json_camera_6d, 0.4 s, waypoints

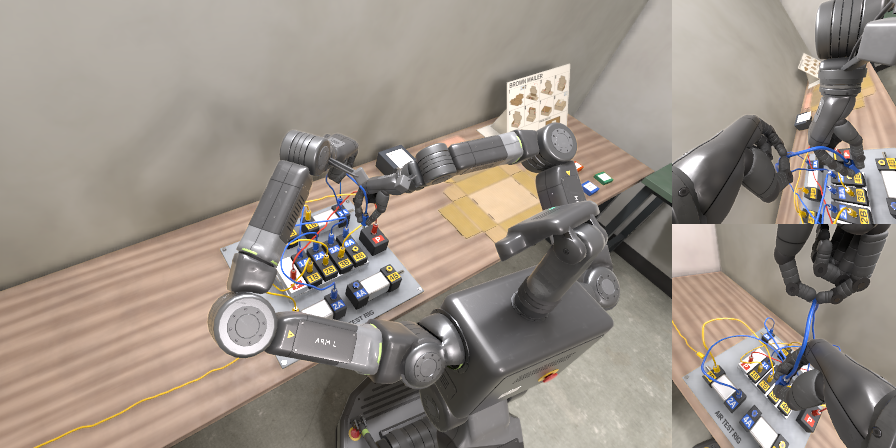R 72 -14 970, -24 80 54, -79 -49 38, 6, tips 15 36 124, 24 55 126, 5 60 125, -10 43 56, -22 42 51. L 19 -115 909, 4 44 90, -50 79 -36, 0, tips 17 -38 107, 19 -52 108, 7 -45 63, -10 -43 56, -22 -42 51. Base. Camera 1863, 10 -64 -76
{"right": {"position": [0.072, -0.014, 0.970], "rotation": [-0.569, 0.337, -0.750, -0.787, -0.488, 0.377], "gripper": 0.006, "thumb": [0.015, 0.036, 0.124], "index": [0.024, 0.055, 0.126], "middle": [0.005, 0.060, 0.125], "ring": [-0.010, 0.043, 0.056], "little": [-0.022, 0.042, 0.051]}, "left": {"position": [0.019, -0.115, 0.909], "rotation": [0.865, 0.435, -0.249, -0.500, 0.786, -0.363], "gripper": 0.000, "thumb": [0.017, -0.038, 0.107], "index": [0.019, -0.052, 0.108], "middle": [0.007, -0.045, 0.063], "ring": [-0.010, -0.043, 0.056], "little": [-0.022, -0.042, 0.051]}, "base": [0.000, 0.000, 0.000]}

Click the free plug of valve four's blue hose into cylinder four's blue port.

{"right": {"position": [0.076, 0.082, 1.046], "rotation": [-0.421, 0.466, -0.778, -0.872, -0.445, 0.205], "gripper": 0.000, "thumb": [0.018, 0.059, 0.115], "index": [0.021, 0.044, 0.121], "middle": [0.005, 0.048, 0.120], "ring": [-0.011, 0.043, 0.056], "little": [-0.021, 0.041, 0.052]}, "left": {"position": [0.006, 0.024, 0.985], "rotation": [0.628, 0.640, -0.442, -0.775, 0.567, -0.280], "gripper": 0.000, "thumb": [0.018, -0.047, 0.102], "index": [0.020, -0.044, 0.103], "middle": [0.007, -0.044, 0.063], "ring": [-0.011, -0.042, 0.056], "little": [-0.021, -0.041, 0.052]}, "base": [0.000, 0.000, 0.000]}
